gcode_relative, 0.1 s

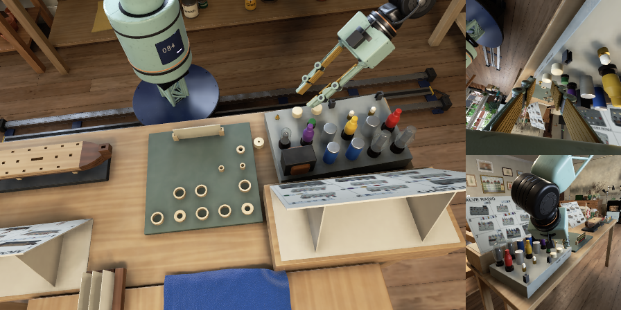R 790 81 126, -24 -70 -67, 96 -26 -7, 45. Base. Camera 1109 -459 880, -39 27 -88, 68 73 -8

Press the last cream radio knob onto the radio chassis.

G91 G1 X-11.1 Y-4.5 Z5.9 A5.4 B3.6 C-1.3 S44.5
